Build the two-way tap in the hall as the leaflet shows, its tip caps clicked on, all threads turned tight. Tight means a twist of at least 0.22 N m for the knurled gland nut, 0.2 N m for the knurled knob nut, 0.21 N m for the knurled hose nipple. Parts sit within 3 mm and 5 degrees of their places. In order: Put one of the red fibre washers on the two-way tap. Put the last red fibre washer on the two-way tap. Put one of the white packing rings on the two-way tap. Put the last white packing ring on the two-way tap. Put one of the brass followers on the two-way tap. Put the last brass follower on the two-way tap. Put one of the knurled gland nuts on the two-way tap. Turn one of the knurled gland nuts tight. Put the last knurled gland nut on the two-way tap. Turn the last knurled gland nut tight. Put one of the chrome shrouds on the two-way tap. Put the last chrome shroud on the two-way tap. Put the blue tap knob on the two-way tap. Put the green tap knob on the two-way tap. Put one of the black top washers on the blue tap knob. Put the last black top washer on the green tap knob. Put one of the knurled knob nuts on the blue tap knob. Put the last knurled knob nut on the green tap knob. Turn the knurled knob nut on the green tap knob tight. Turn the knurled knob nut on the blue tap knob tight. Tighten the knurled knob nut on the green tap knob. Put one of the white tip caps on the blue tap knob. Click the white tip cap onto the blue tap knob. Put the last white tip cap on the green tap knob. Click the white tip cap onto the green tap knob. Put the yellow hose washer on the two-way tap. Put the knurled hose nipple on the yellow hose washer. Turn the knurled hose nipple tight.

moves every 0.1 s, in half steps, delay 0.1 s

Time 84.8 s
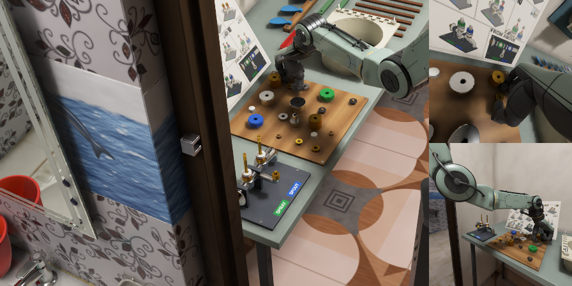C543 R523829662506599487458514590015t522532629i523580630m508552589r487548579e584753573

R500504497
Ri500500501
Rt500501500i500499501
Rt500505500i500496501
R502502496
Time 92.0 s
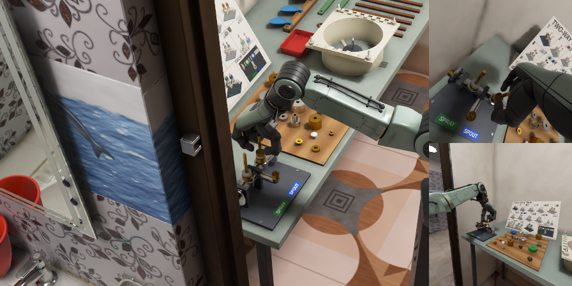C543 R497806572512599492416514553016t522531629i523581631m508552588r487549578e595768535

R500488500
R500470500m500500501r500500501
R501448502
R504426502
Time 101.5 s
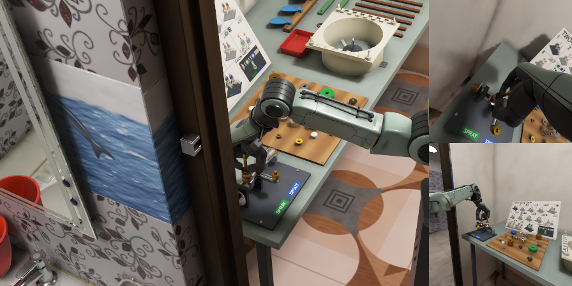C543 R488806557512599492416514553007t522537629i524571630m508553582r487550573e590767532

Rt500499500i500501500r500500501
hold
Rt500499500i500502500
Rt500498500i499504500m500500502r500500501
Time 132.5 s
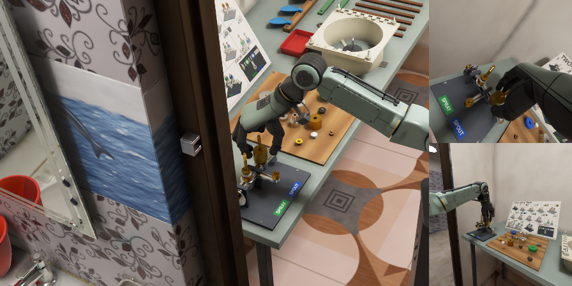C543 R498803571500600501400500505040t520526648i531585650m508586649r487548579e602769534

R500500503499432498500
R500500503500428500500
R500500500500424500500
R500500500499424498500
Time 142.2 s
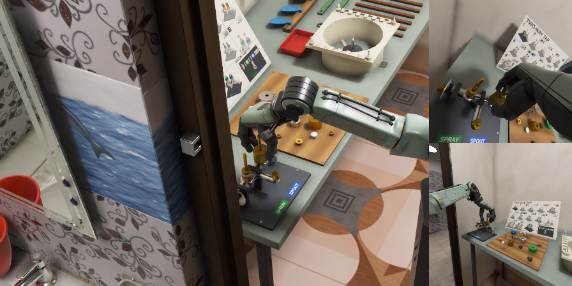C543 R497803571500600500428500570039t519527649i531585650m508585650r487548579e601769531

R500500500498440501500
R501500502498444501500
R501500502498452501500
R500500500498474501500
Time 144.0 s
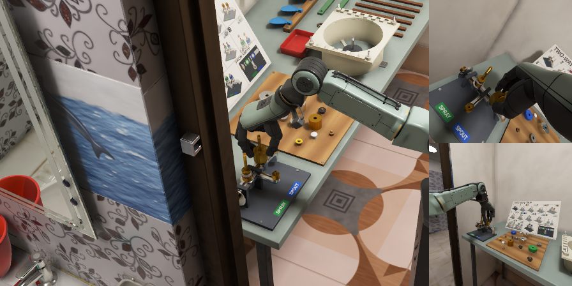C543 R497803571500600500404500526026t520534648i531579650m508579650r487548576e603769532

R501500502502536499500t506541483i497478492m499481491r500500497
R501500502502538499500t510545480i496476491m499478490r500501497
R502500503500540500500t512548477i496476490m499476488r500501497
R502500503500540500500t514547478r500501497
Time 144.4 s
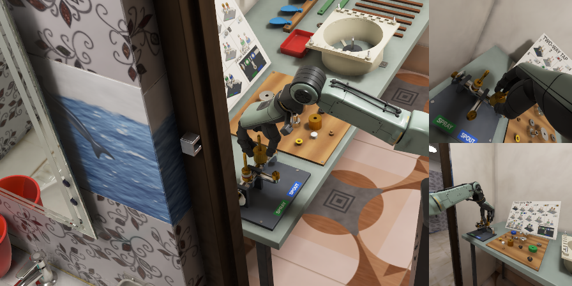C543 R497803571500600500414500550025t513534648i532577650m507579649r487549572e604769531

R500498503502538499500t516547478i495475490m501477489r500501497
R500498503500538497500r500501498
R501498502500540500500t519546478r500502499
R500498500500540500500
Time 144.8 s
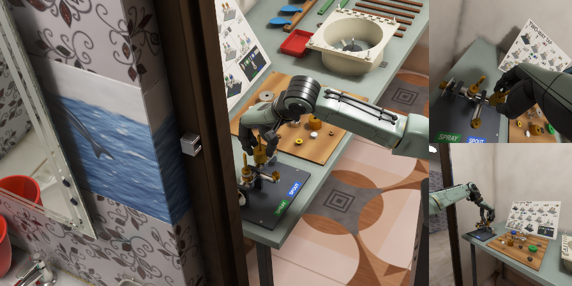C543 R497803571500600500431500573022t509536647i535575649m509578649r487550568e602769531

R500498500500540500500t523546477
R501496502500536500500
Rt526546477i492476490m497476489
R500498500499508498500
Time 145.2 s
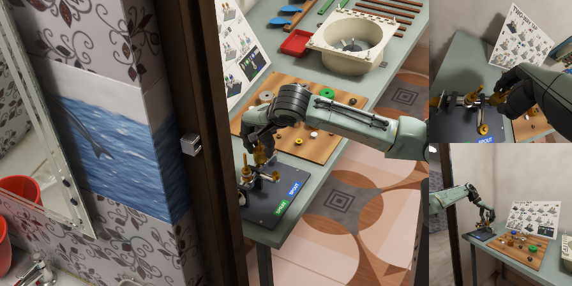C543 R497803571499600500454500589021t507537646i535575649m510579649r487552568e597768530

Rt528547477
hold
R503498500
Rt524545480i495476491m497478490
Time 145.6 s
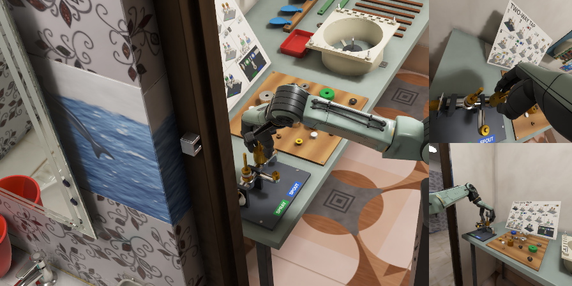C543 R497803571500600500456500590023t508536647i532576650m510579649r487552568e597768531

Rt513521495i497489497m498489497
Rt500499500i499500500m501500500
Ri500501500m501500500
Rm501500500
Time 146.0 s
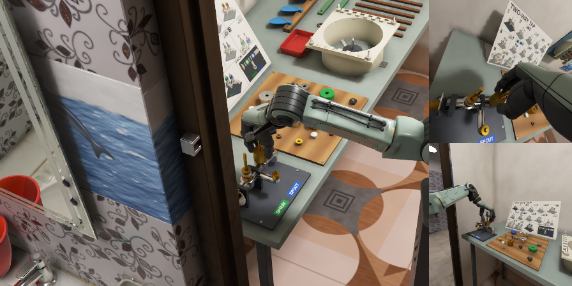C543 R497803571500600500456500590026t507534647i532578650m510580650r487552568e596768531

Rt501500499i500500499m500500499
Rt500499499i500501499m500502499
Rt502494500i499504499m500506499r500499502
Rt507491502i499507500m499509500r500498506
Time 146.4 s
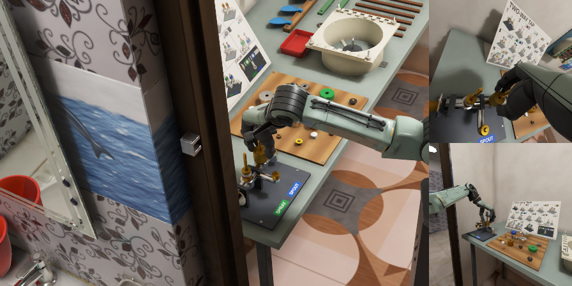C543 R497803571500600500457500590030t508533646i533580650m510582649r487552568e596768531

Rt509494502i498506500m498506501r500497508
Rt508498502i499502501m498501501r500498508
Rt505501500
Rm500497500r500500503
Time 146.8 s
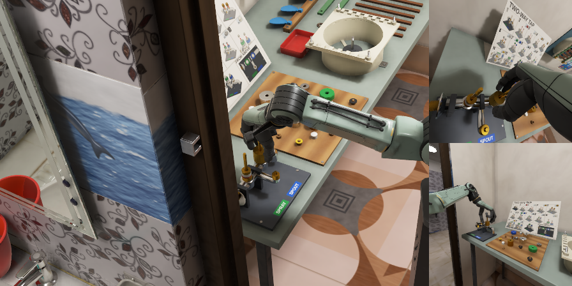C543 R497803571500600500457500590043t516525649i531587650m508589650r487548576e596768531

Rt501501500m500497500
Rr500500501
Rt501499500i500501499m500501500
R500486500t501498500i500502499m500502500
R500464500i500502500m500502500
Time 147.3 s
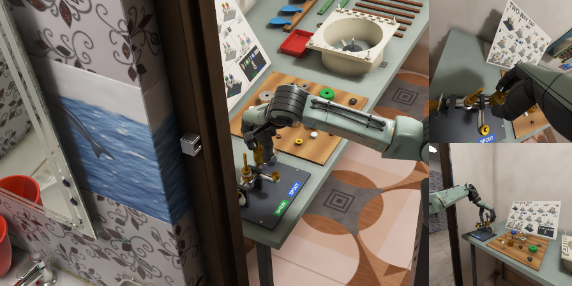C543 R497803571500600500457500590041t519526648i531586650m508586650r487548579e596768531

R500440500
R502422503
R517428520
R535448541
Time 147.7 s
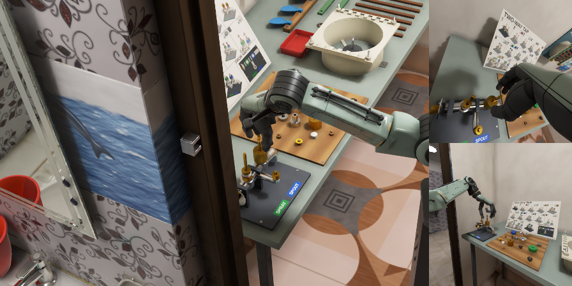C543 R498791571500600500457500590044t519525648i531588650m508588650r487548579e593767531

R552484561
R565518574
R567536577502498499500
R566542576
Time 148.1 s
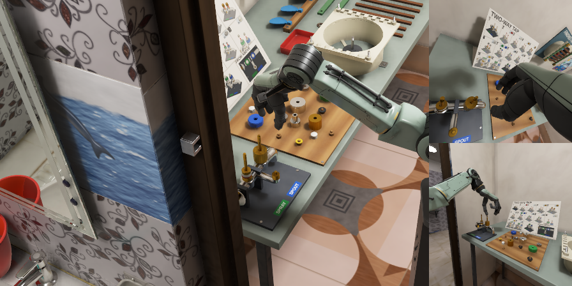C543 R508786584500600499457501590044t520525648i531588650m508588650r487548579e597768533

R566546576
R566546576
R565546574
R565546574
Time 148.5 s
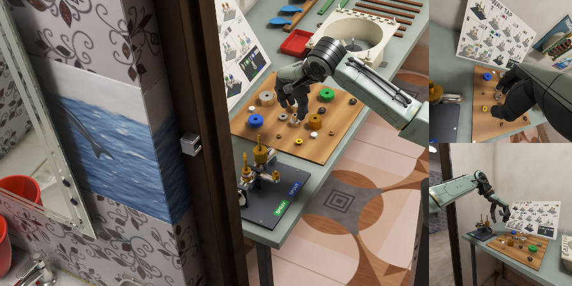C543 R525797603500600499456501590044t520525648i531588650m508588650r487548579e609769531

R556552563
R542558546
R523554528
R508546511
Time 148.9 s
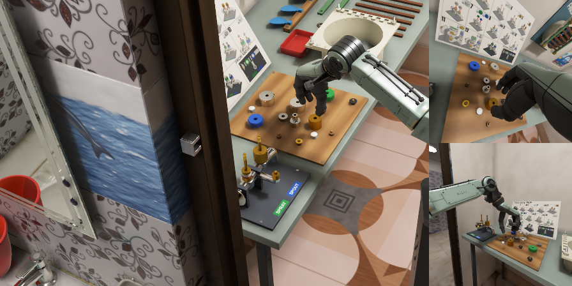C543 R536809615500600499456501590044t520525648i531588650m508588650r487548579e611770530

R502530503
hold
hold
R499512498
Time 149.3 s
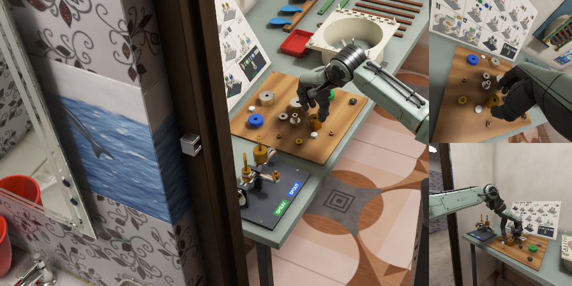C543 R536814616500600500456500590044t520525648i531588650m508588650r487548579e612770529

R499526498
R499530498
R499526498
R500520500
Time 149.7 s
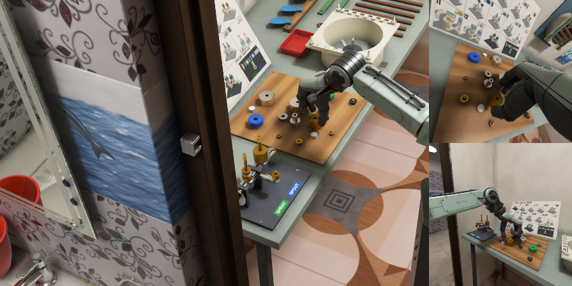C543 R536819616501600500456500590044t520525648i531588650m508588650r487548579e612770529

R500514500
R500506500
hold
hold
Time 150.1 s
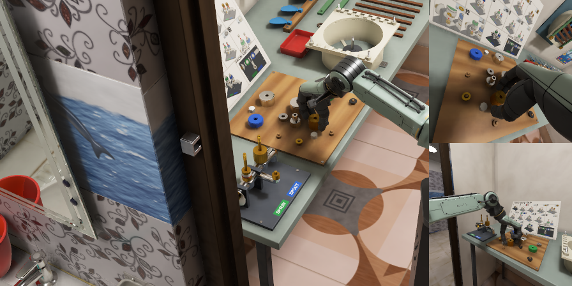C543 R536822616500600500456500590044t520525648i531588650m508588650r487548579e613770529

R501500502t500503500i500496500m500496500
R501500502500498500500t500505500i500494500m500495500
Ri500494500m500495500
Rt500504500i500494500m500495500
Rt500503500i500494500m500495500
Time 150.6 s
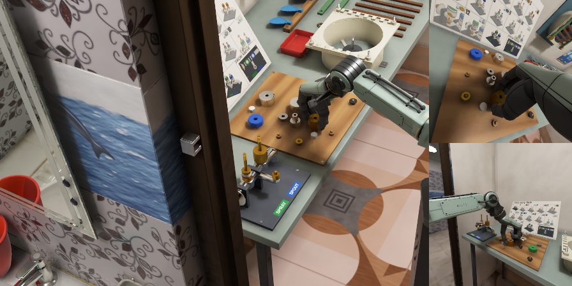C543 R536822616500600500456500590034t520529648i531582650m508583650r487548579e613770529

Rt500503500i500494500m500495500
Rt500502499i500498499m500499499
Rt501507499i499497499m500498499r500500498
Rt501512497i499495498m500496498r500500496
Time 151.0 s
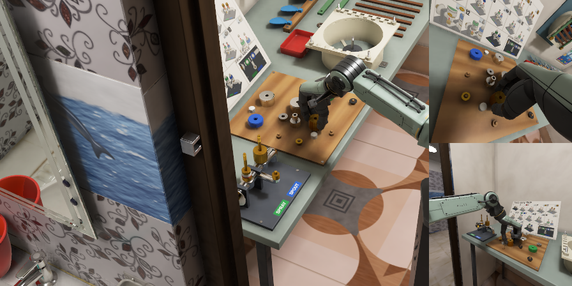C543 R536822616500600500456500590030t520530649i531578650m508579650r487548579e613770529

R500498500t501513497
R500490500t501513497i499493498m500494498r500500496
R500478500r500500497
R499456498r500500497
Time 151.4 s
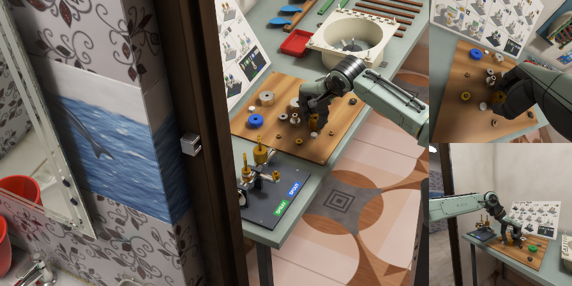C543 R536820616501600500456500590028t520532648i531578650m508579650r487548574e613770529

R494436492r500501497
R481424477498496501500
R470422463498490501500r500501497
R462424451500486500500
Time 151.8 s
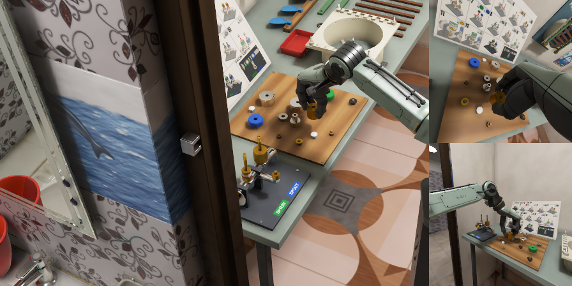C543 R533806613500600500454500589028t519532648i531578650m508579650r487549571e611770530

R454428444499482498500r500501498
R452432441499480498500
R450434440500480500500r500502499
R448438436498480501500
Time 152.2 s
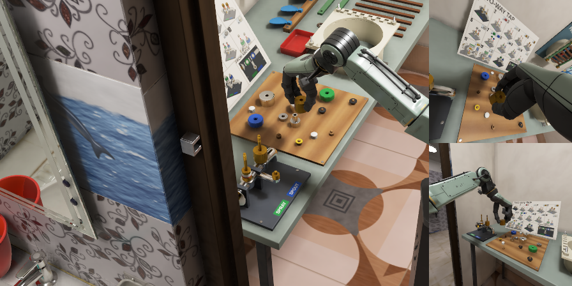C543 R523790600500600501442499581028t519532648i531578650m508579650r487551568e607769532

R446444433497478500500
R442456428497478500500
R439468424498478501500
R437480422498480501500
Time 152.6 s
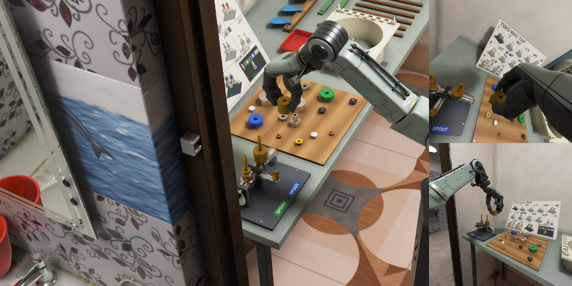C543 R513780587500600501431500573028t519532648i531578650m508579650r487552568e601769534

R436488420497480500500
R436494420497480500500
R437500422498482501500
R443512430498486501500
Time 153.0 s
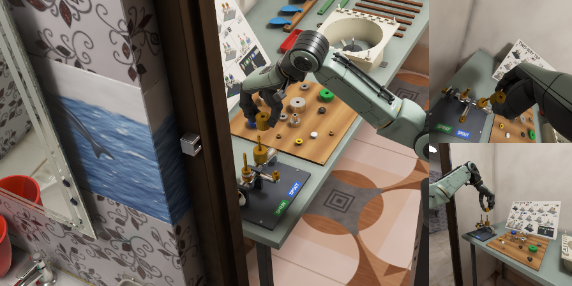C543 R497777567500600500420500560028t519532648i531578650m508579650r487552568e592767533

R454526442498488501500
R471536464
R488542484
R496540495500498500500
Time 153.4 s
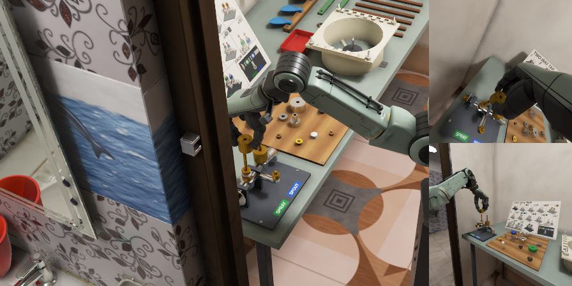C543 R489782557500600500416500554028t519532648i531578650m508579650r487552568e590767531

R500530500
R501516502
R501506502
R500500500
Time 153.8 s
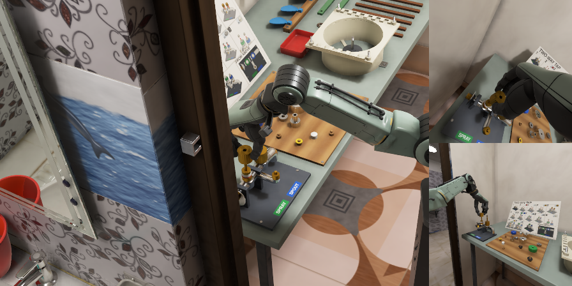C543 R488789556501600500415500553028t519532648i531578650m508579650r487552568e593767531

hold
hold
R500502500
R497504500
R497506500
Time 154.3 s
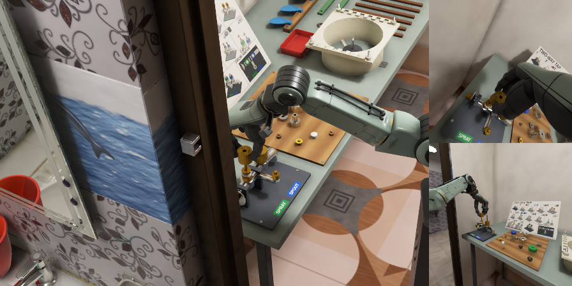C543 R488790556501600500415500553028t519532648i531578650m508579650r487552568e593767531

R500506500t503512497m499494498
R502506499
R502506499
R500504500
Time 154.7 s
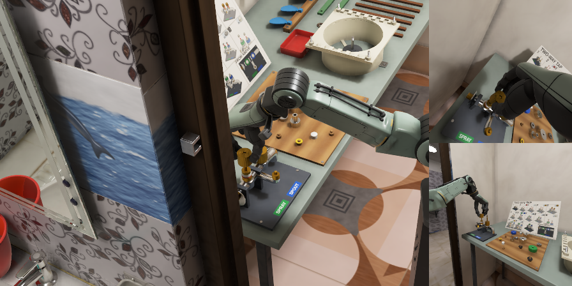C543 R488791556501600500415500553027t521532648i531578650m508578650r487552568e594767531

hold
hold
hold
R500516500t500512497i499492498
R500534500
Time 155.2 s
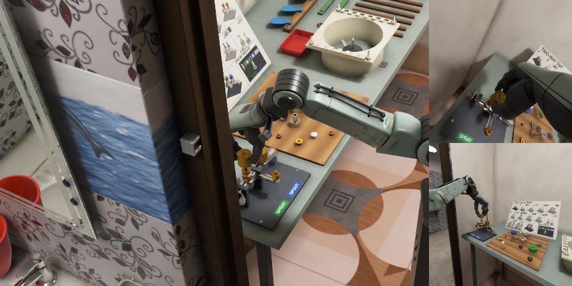C543 R488792556500600500415500553027t521532648i531578650m508578649r487552568e594768531

R502542499
R503540500
R501532502
R500518500
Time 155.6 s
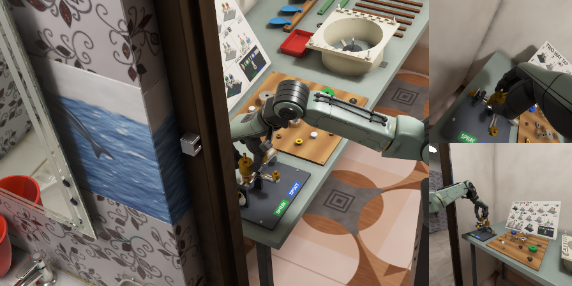C543 R488801556501600500415501553027t519532648i531578650m508578649r487552568e597768530

R500508500
hold
hold
R500500500t501506499i499496499m500498499
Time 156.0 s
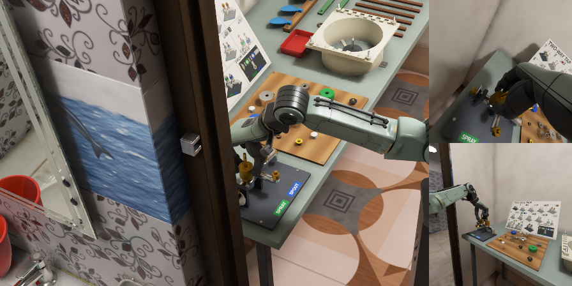C543 R488803556500600500415500553029t519531648i531578650m508578649r487552568e597768530

R500502500t500499500i500499500m500499500
R498502501i500501500m500501500
R497500502
R495500504t500500499i500501500m500502500
R494500505t500499500i500502500m500502500
R494500505500502503500t500497500i500506500m500505500r500500501
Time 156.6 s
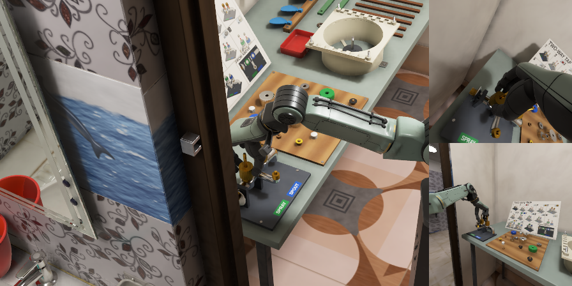C543 R487803557501600500415500553033t519528648i531579650m508580649r487552568e597768530

R494500505t500493500i500510500m500509500r500498505
R495500504500500500500t501490500i500512500m500511500r500497508
R495500504t501487500i499512500m500512500r500497508
R495500504t500488500i499511500m500511500r500499506
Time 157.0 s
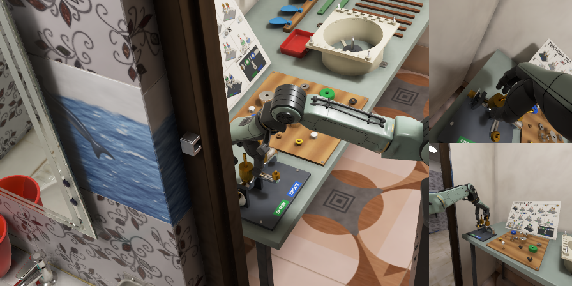C543 R486803558500600500416500554054t520518648i531591650m508591650r487549574e596768531

R495500504t500495500m500508500
R495500504t499500500i500504500r500500502
R497500502500502500500t500502500
R496500501
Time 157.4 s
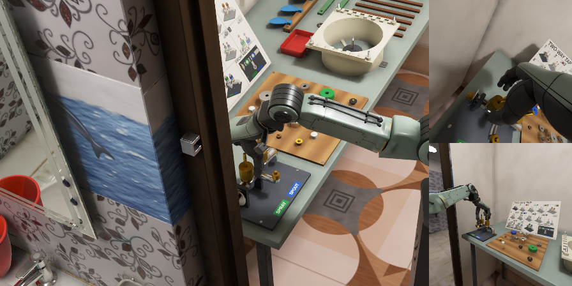C543 R485803559500600500416500554071t519511648i531600650m508600650r487548579e595768531

R496500501
R497500502
R495498504
hold
